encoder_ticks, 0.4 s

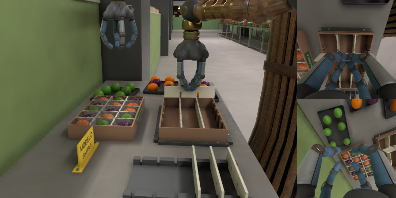R joints 48 78 -111 97 75 -71 -36, 666 -249 1079, 0 0 -100, 0 100 0, 56, tips 0 -38 179, 38 0 179, 0 38 179, -38 0 179. L joints 43 38 -112 106 35 -90 99, 440 3 936, 0 1 -100, -91 -41 0, 7, tips 0 13 178, 12 1 178, -1 -13 177, -13 -1 178. Torso joints 638. Camera 892 965 1195, -27 -92 -28, -96 28 0
2591,2938,784,3152,2899,1240,1639,56,0,-38,179,38,0,179,0,38,179,-38,0,179,2534,2484,775,3257,2445,1021,3169,7,0,13,178,12,1,178,-1,-13,177,-13,-1,178,638

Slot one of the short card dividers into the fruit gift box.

2592,2938,784,3152,2899,1241,1639,56,0,-37,179,38,0,179,0,38,179,-38,0,179,2530,2479,772,3244,2441,1033,3160,0,-1,-1,170,-8,-5,166,5,5,166,7,8,165,638
